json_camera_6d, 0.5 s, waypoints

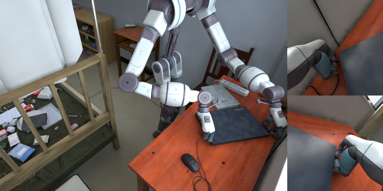R 375 256 1102, 3 78 63, 0 63 -78, 2, tips 19 41 133, 27 71 136, 9 56 78. L 795 231 1138, 1 77 63, -31 -60 74, 0, tips 24 -46 133, 28 -69 136, 9 -54 87. Base. Camera 1323, -1 -77 -64
{"right": {"position": [0.375, 0.256, 1.102], "rotation": [0.999, -0.027, -0.018, 0.002, 0.625, -0.780], "gripper": 0.002, "thumb": [0.019, 0.041, 0.133], "index": [0.027, 0.071, 0.136], "middle": [0.009, 0.056, 0.078]}, "left": {"position": [0.795, 0.231, 1.138], "rotation": [-0.951, 0.202, -0.234, -0.309, -0.601, 0.737], "gripper": 0.000, "thumb": [0.024, -0.046, 0.133], "index": [0.028, -0.069, 0.136], "middle": [0.009, -0.054, 0.087]}, "base": [0.000, 0.000, 0.000]}

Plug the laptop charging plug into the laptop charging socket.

{"right": {"position": [0.374, 0.257, 1.103], "rotation": [1.000, -0.026, -0.013, 0.007, 0.624, -0.782], "gripper": 0.000, "thumb": [0.021, 0.051, 0.128], "index": [0.029, 0.062, 0.130], "middle": [0.009, 0.056, 0.078]}, "left": {"position": [0.801, 0.229, 1.137], "rotation": [-0.983, 0.104, -0.150, -0.182, -0.590, 0.787], "gripper": 0.000, "thumb": [0.025, -0.049, 0.132], "index": [0.028, -0.066, 0.134], "middle": [0.008, -0.054, 0.087]}, "base": [0.000, 0.000, 0.000]}
